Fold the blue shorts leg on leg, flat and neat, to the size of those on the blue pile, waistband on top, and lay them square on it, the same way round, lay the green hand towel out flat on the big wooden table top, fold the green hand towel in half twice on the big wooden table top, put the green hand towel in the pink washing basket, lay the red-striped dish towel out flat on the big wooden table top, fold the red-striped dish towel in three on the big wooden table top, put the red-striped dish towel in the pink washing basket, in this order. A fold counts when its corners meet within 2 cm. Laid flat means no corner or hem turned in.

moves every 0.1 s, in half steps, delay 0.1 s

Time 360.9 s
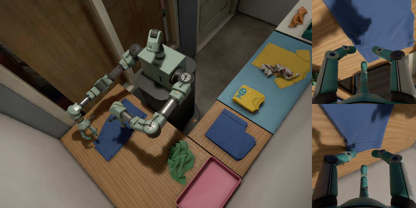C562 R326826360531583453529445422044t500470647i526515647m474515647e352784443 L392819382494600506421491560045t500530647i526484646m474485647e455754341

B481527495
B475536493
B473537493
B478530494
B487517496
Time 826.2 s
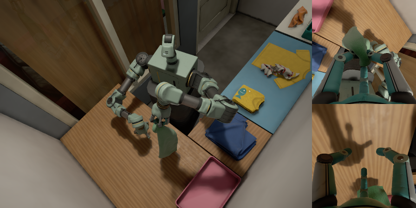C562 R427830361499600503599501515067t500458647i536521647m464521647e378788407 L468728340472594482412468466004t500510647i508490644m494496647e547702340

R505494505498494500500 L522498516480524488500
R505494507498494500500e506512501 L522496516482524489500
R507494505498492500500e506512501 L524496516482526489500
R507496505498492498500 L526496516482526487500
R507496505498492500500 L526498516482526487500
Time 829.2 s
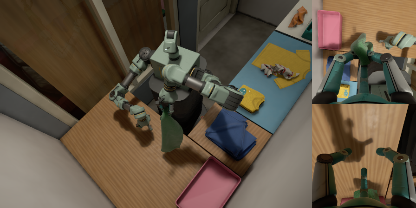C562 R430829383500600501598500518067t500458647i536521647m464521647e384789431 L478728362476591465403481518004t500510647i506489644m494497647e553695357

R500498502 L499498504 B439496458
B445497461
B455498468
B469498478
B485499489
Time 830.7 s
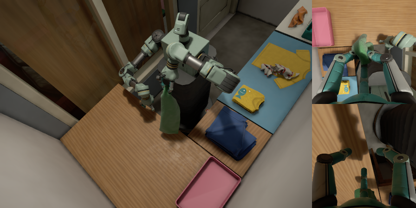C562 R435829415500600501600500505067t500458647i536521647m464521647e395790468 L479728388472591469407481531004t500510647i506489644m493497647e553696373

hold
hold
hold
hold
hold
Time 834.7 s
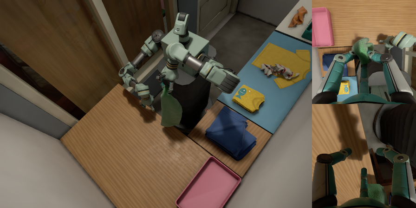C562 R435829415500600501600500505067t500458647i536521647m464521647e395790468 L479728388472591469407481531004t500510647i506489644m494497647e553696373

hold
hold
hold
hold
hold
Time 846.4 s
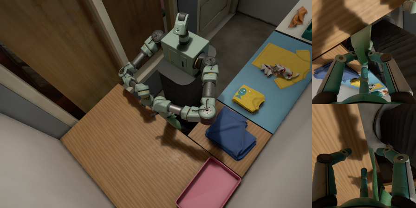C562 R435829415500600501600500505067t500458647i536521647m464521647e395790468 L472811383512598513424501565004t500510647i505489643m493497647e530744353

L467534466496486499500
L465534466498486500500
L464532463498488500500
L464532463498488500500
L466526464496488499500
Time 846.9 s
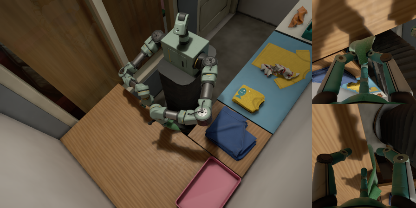C562 R435829415500600501600500505067t500458647i536521647m464521647e395790468 L465819374512598513418502558004t500510647i505489643m493497647e525748354

L469522468498488500500
L476516476498492500500
L483510483498494500500
L489504490
hold
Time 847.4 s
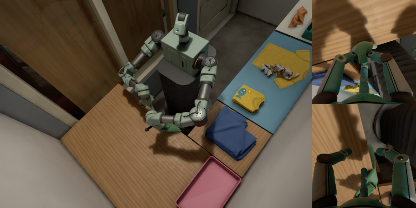C562 R435829415500600501600500505067t500458647i536521647m464521647e395790468 L459823368512598513415504552004t500510647i505489643m493497647e520751355

hold
hold
hold
hold
L502496502
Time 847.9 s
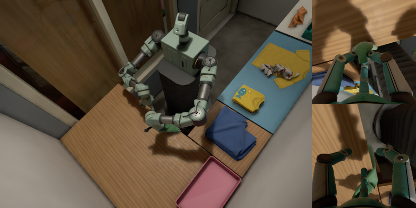C562 R435829415500600501600500505067t500458647i536521647m464521647e395790468 L458824368512599512414504552004t500510647i505489643m493497647e520751355

hold
hold
hold
hold
hold
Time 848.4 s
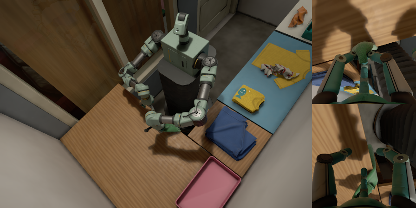C562 R435829415500600501600500505067t500458647i536521647m464521647e395790468 L458824368512599512414504552004t500510647i505489643m493497647e520751355

hold
hold
hold
hold
hold
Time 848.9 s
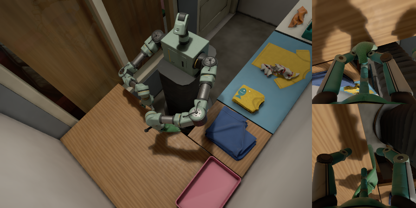C562 R435829415500600501600500505067t500458647i536521647m464521647e395790468 L458824368512599512414504551004t500510647i505489643m493497647e520751355

hold
hold
hold
hold
hold
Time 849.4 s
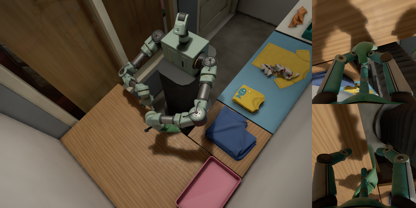C562 R435829415500600501600500505067t500458647i536521647m464521647e395790468 L458824368512599512414504551004t500510647i505489643m493497647e520751355

hold
L498498500500498500500
L493498495498498502500
L488500488498496502500
L483500483495496503500
L477502478495494503500
L474500475495494503500
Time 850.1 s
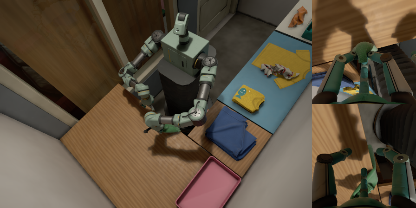C562 R435829415500600501600500505067t500458647i536521647m464521647e395790468 L456824365510599511413504550004t500510647i505489643m493497647e518751355

L472500473495492503500
L474500473495492503500
L474500471493492505500
L474498471493494505500
L472496473493494505500
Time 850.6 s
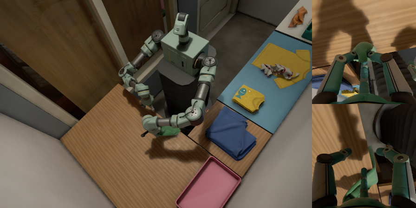C562 R435829415500600501600500505067t500458647i536521647m464521647e395790468 L450825358507599508411503545004t500510647i505489643m493497647e514752357

L472496473495494503500
L472498473495492503500
L474498473495492503500
L474496471493494505500
L474496473493494507500
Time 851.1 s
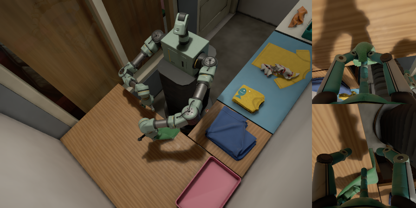C562 R435829415500600501600500505067t500458647i536521647m464521647e395790468 L444825352505600505408502540004t500510647i505490643m493497647e509752359

L474494473490496509500
L474494473490496509500
L474490473488496510500
L474488473488496510500
L474486473488496510500
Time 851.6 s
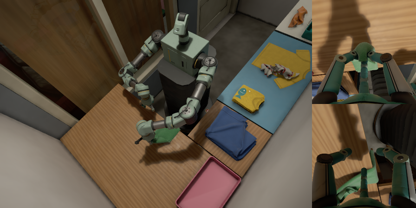C562 R435829415500600501600500505067t500458647i536521647m464521647e395790468 L438824345499600499407499537004t500510647i505490643m493497647e507753360

L474484473490496511500
L474482473488498510500
L476482474488498510500
L476480474488498510500
L476480474490496511500
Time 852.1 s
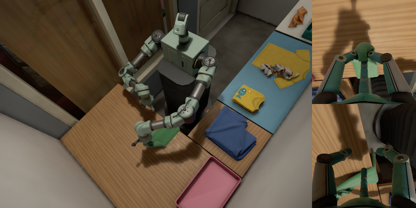C562 R435829415500600501600500505067t500458647i536521647m464521647e395790468 L431821339492599491407495535004t500510647i505490643m493497647e504752361

L476478476490496511500
L478478476488496512500
L479476478488496512500
L479476478488496510500
L479476478490498511500
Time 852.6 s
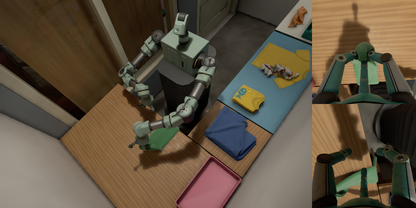C562 R435829415500600501600500505067t500458647i536521647m464521647e395790468 L426817333484597483406491533004t500510647i505490643m493497647e503751362

L479476478490498509500
L481476481490498509500
L481474481490498509500
L483472483490498511500
L483468483492498511500
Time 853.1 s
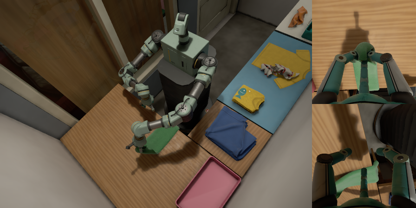C562 R435829415500600501600500505067t500458647i536521647m464521647e395790468 L421812327478595476406487532004t500510647i505490643m493497647e501750363

L483466481492498509500
L483464481490498509500
L485464483490498509500
L484464485490498511500
L486464487492498509500
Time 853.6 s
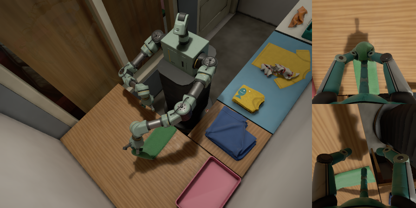C562 R435829415500600501600500505067t500458647i536521647m464521647e395790468 L417806322472591470407483532003t500510647i505490643m493497647e500748364

L489468490493498507500
L493474493493500505500
L495480495495500505500
hold
L500492500
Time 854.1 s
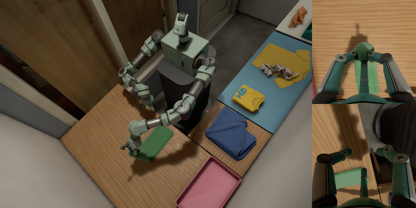C562 R435829415500600501600500505067t500458647i536521647m464521647e395790468 L414800320468588466408480532003t500510647i505490643m493497647e500746364

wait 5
L504496503
L506496503
hold
hold
hold
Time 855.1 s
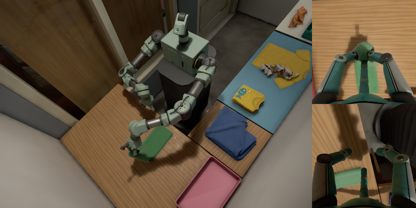C562 R435829415500600501600500505067t500458647i536521647m464521647e395790468 L414800319468588465408479532003t500510647i505490643m493497647e500746364

R502498502 L505498507500500498500
R502498502498498500500 L511498510503500496500
R503500505498496498500 L516500515505498495500
R505500505496496497500 L523500520509498493500
R507502507496496497500 L528502525512498492500
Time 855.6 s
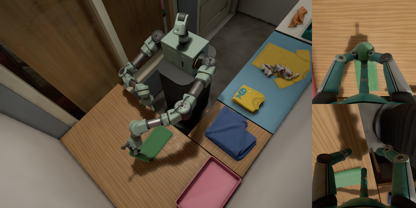C562 R435829415501600500600499507067t500458647i536521647m464521647e395791469 L416800321471590468407481531003t500510647i505490643m493497647e501745363

R509502508494494497500 L532504528512498492500
R509502508494494497500 L532506530512496490500
R509502508495494495500 L532506530512496490500
R507502507495494495500 L531506532512496490500
R507502507495492495500 L531506532512498490500
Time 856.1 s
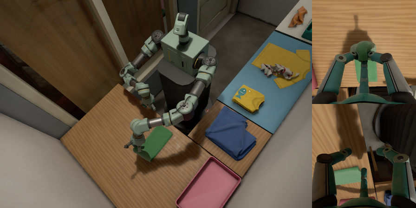C562 R437830416504600496599496511067t500458647i536521647m464521647e396795472 L423802327478594475405485527003t500510647i505490643m493497647e504744362

R507502507494492497500 L529506533512498492500
R507502507496494497500 L529506533510498491500
R507502507496494497500 L529508533509498493500
R509502506495494495500 L529508533510498491500
R509502506495494495500 L527508531510496491500
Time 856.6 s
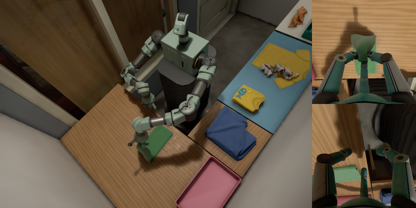C562 R438832417507600493598494517067t500458647i536521647m464521647e396798474 L429805334484597482404489525004t500510647i505490643m493497647e508743360

R507502505495494495500 L527508533510496491500
R507502507494494497500 L527510533510498491500
R507502507494492497500 L529510533510498491500
R509502508494492497500 L529510531509498493500
R509504508497494495500 L529512531507498493500
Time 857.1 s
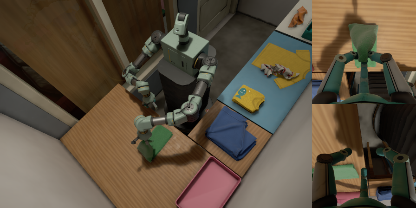C562 R440832418510599490597492522067t500458647i536521647m464521647e397802477 L435807341490599489403493523004t500510647i505490643m493497647e510743359

R509502508495494495500 L527512531507500493500
R507502507495494495500 L527514531507500493500
R507502507494494497500 L527514531507500495500
R507502507494494497500e514524511 L528516529507500495500
R509502506494494497500e515526509 L528516529505500495500
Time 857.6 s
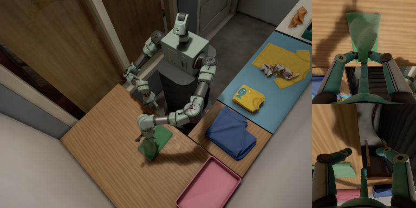C562 R441834419514598487596490527067t500458647i536521647m464521647e399806479 L441811347494600494403496522004t500510647i505490643m493497647e514744357

R509502506495492495500 L528516529505500495500
R509502506 L528518529505500495500
R507502507497494495500 L528518529507500495500
R507502507496494497500 L524516526507500495500
R505502507494494497500 L523514522505500495500
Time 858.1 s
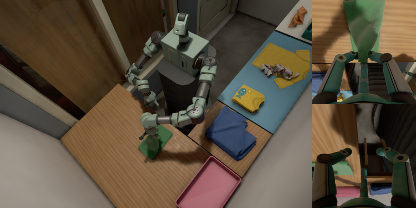C562 R443835420518597484594488532067t500458647i536521647m464521647e401811482 L447815353498600498402499522004t500510647i505490643m493497647e518746356

R505500505496496497500 L517512517
R503500505498496498500 L514508514503500496500
L509504510
hold
hold
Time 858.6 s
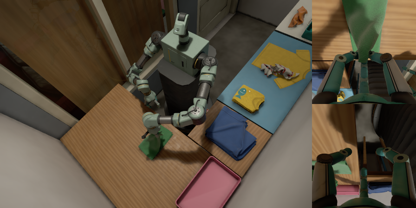C562 R444835420520597484593487534067t500458647i536521647m464521647e402812483 L449818355501600500402500522004t500510647i505490643m493497647e519747355

hold
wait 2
L500496502
hold
L500496502
hold
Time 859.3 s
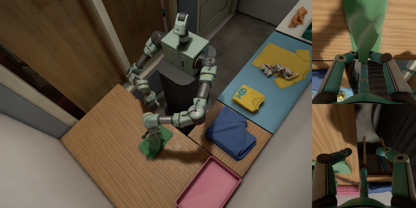C562 R444835420520597484593487534067t500458647i536521647m464521647e402812483 L449817355501600500402500522004t500510647i505490643m493497647e519747356

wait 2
L504498503498500500500
L508500503497500495500
L511502506493500493500
L515504509490500488500
L520508512488500486500
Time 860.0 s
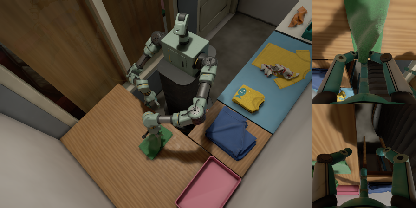C562 R444835420520597484593487534067t500458647i536521647m464521647e402812483 L451818356504600497403505522004t500510647i505490643m493497647e518746356

L522510512487500484500
L524512512487500484500
L524512512487500484500
L526514513487500482500
L526514513485500481500
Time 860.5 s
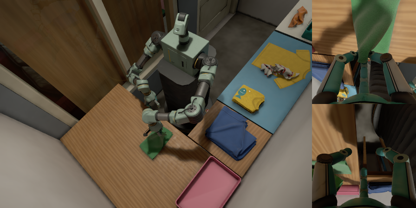C562 R444835420520597484593487534067t500458647i536521647m464521647e402812483 L456821358516598487404519521004t500510647i505490643m493496647e514744357

L526514513485500481500
L526514515485500481500
L526516513487500482500
L526518513487500484500
L525516510487500484500
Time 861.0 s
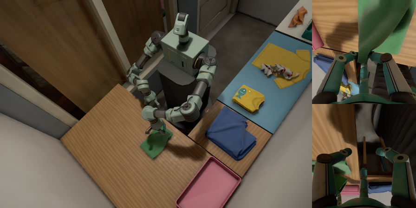C562 R444835420520597484593487534067t500458647i536521647m464521647e402812483 L462825360529593477408534518003t500510647i505490643m493496647e508743360

L523514510488500486500
L517510509492500488500
L513508506493500491500
L509504506
hold
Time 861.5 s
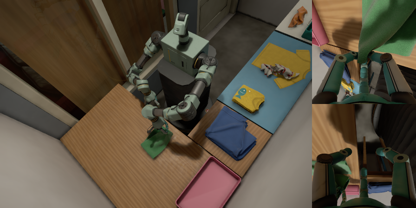C562 R444835420520597484593487534067t500458647i536521647m464521647e402812483 L465828361537588471411542516003t500510647i505490643m493496647e504744362

hold
hold
hold
hold
hold
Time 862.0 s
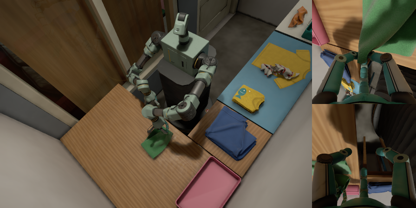C562 R444835420520597484593487534067t500458647i536521647m464521647e402812483 L466828361537588471411543516003t500510647i505490643m493496647e504744362

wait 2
L498496502
R501498504 L494494501498500498500
R501498506498502500500 L488490500496500497500
R501498508 L484486501495500495500
R499498508 L480484501493498493500
R499498508500502500500 L478484498493498493500
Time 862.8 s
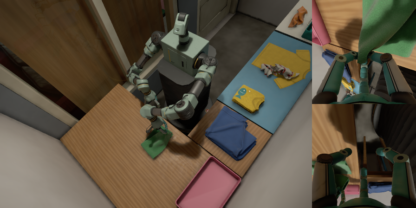C562 R444835421520596483593487534067t500458647i536521647m464521647e402813484 L463826361540587469412545514003t500510647i505490643m493496647e500743364

R499498508 L476484496493500493500
R498498510 L476482496493500493500
R500498510500502500500 L478482496493500491500
R500498510 L476482496493500491500
R501498508500502500500 L476482496493500491500
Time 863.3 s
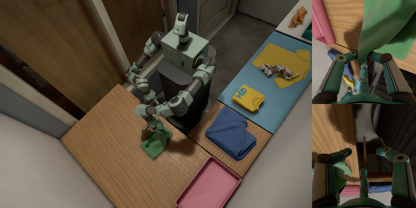C562 R443835423520596483594487532067t500458647i536521647m464521647e401813486 L458823359545582465415551512003t500510647i505490643m493496647e493741369

R499498508500502500500 L476482496493500493500
R499498508 L477482494493500493500
R498498510500502502500 L477482492493500493500
R500498510500502502500 L475480490493500493500
R500498510 L473480489493500493500
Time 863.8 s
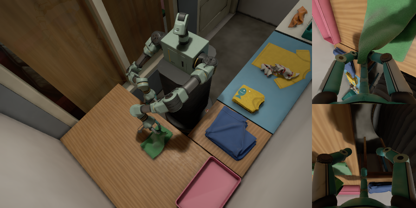C562 R442835424519597482594487531067t500458647i536521647m464521647e400813487 L453820358549578462418556509003t500510647i505490643m493496647e487741374

R499498508500502500500 L474478487493500493500
R499498508 L472480487495502493500
R499498508500502500500 L472480487495502493500
R501498508500502500500 L474480487493500493500e464524534
R501498508500504500500 L476480486493500493500e466528533
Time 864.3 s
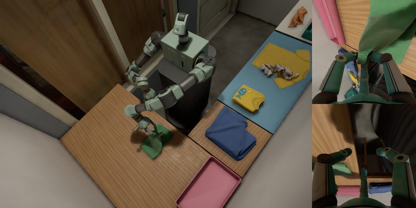C562 R442836426519597482595487530067t500458647i536521647m464521647e399813489 L445815354554573458422562507003t500510647i505490643m493496647e478742383

R501498508 L480482486493500493500e473532528
R501498508 L484486489495500493500
R501498508500502500500 L487488494493500493500
R501498508 L490492496
R501498508 L496494499495502495500
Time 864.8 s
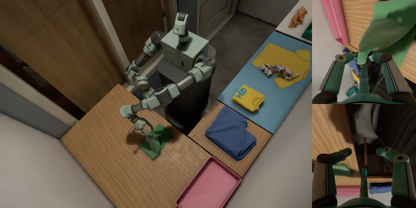C562 R441836428518597482595487528067t500458647i536521647m464521647e399813491 L441813352558568456425566504003t500510647i505490643m493496647e472746389

R501498508500502500500 L502496500495500495500
R501498508 L506500503
R501498508 L509504506496500497500e496520501
R499498508500502500500e503508507 L513506508498500498500
R501498508 L516510513499500496500
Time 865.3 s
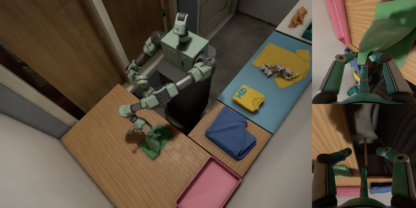C562 R441836430518596481595487527067t500458647i536521647m464521647e398813493 L441813352560566454427568503003t500510647i505490643m493496647e472748390

R501498508500502500500 L518512515
R501498508 L519516517496500497500
R499498508500502500500 L523518520496500497500
R501498508 L525520522
R501498508500502502500 L528522525498500498500
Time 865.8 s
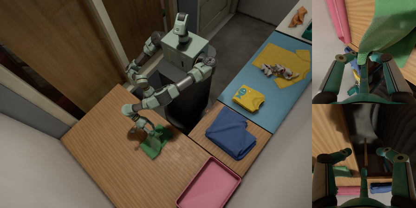C562 R440836431518596481596487525067t500458647i536521647m464521647e398813495 L445817356561563452428570501003t500510647i505490643m493496647e473749388

R501498508500502502500 L528522525498500498500
R501498506 L527522523
R501498506500502500500 L521518520498498498500
L518512515
L513506508
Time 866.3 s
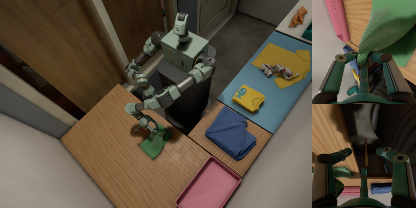C562 R440836433518597481596487524067t500458647i536521647m464521647e398813496 L449822361562562452430571500003t500510647i505490643m493496647e474750386

hold
hold
hold
hold
hold
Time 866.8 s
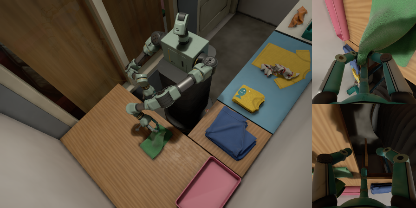C562 R440836433518596481596487524067t500458647i536521647m464521647e398813496 L450822361562562452430571500003t500510647i505490643m493496647e474750386

hold
R504498499 L504498501
hold
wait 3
L502496498500502502500
L500494498
